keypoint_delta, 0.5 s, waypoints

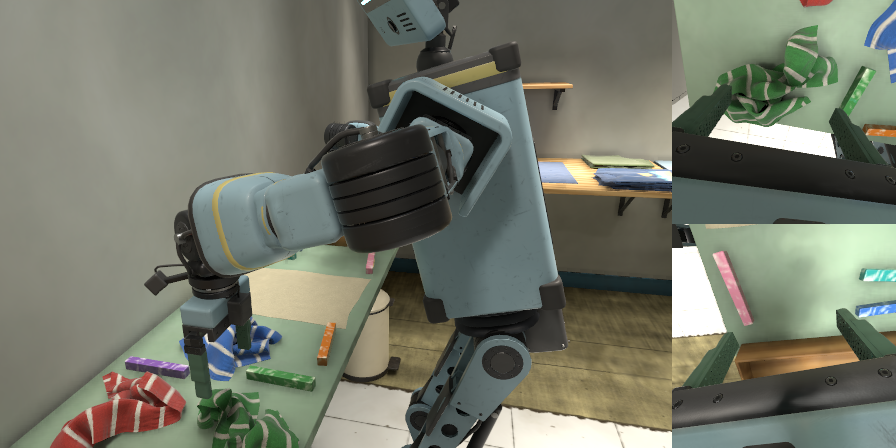R 5 399 1282, -1 100 0, -99 -1 15, 110. L -177 417 603, 0 100 0, 29 0 96, 110. Base. Camera 548, -1 32 95, 100 3 0

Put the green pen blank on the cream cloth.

R511519495442499508562501490 L515507529483499444515499556 B500500500
